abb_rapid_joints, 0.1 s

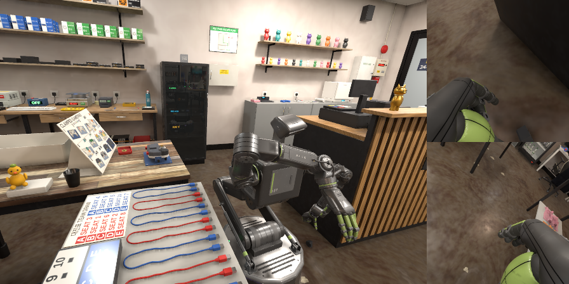R joints 142 24 -114 115 96 -68 87, 423 -44 746, 0 0 -100, 100 0 0, 96, tips 15 -12 123, 21 106 124, 4 106 125, -13 107 122, -28 104 102. L joints 20 74 -116 99 36 -43 -117, -36 502 201, 18 22 -96, 98 -16 14, 49, tips 15 -3 127, 15 -90 127, 6 -44 75, -10 -40 66, -22 -39 60. Torso joints 17. Base. Camera 772 -705 1244, -86 39 -32, 40 92 4
T_ROB_R: MoveAbsJ [142.3,24.1,-114.0,115.2,95.7,-68.4,87.1], vmax, fine, tool0;
T_ROB_R: g_MoveTo 96.0;
T_ROB_R: Set_thumb [15.0,-12.1,123.1];
T_ROB_R: Set_index [21.1,105.6,124.2];
T_ROB_R: Set_middle [4.0,106.3,125.3];
T_ROB_R: Set_ring [-12.5,106.7,121.6];
T_ROB_R: Set_little [-28.2,104.4,102.2];
T_ROB_L: MoveAbsJ [20.0,74.5,-116.1,98.6,35.5,-42.9,-116.5], vmax, fine, tool0;
T_ROB_L: g_MoveTo 48.8;
T_ROB_L: Set_thumb [15.2,-2.9,126.7];
T_ROB_L: Set_index [15.1,-89.7,127.3];
T_ROB_L: Set_middle [6.1,-43.7,74.6];
T_ROB_L: Set_ring [-10.0,-40.4,65.8];
T_ROB_L: Set_little [-21.7,-38.7,59.7];
Set_torso [16.8];
Set_base [0.0,0.0,0.0];

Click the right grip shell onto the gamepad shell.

T_ROB_L: MoveAbsJ [18.4,67.8,-116.1,88.6,39.2,-39.0,-118.2], vmax, fine, tool0;
T_ROB_L: g_MoveTo 48.2;
T_ROB_L: Set_thumb [15.2,-4.9,124.4];
T_ROB_L: Set_index [15.2,-89.8,125.0];
T_ROB_L: Set_middle [6.0,-43.4,74.4];
T_ROB_L: Set_ring [-10.0,-40.5,65.6];
T_ROB_L: Set_little [-21.5,-38.6,59.6];
Set_base [-0.1,0.0,0.0];
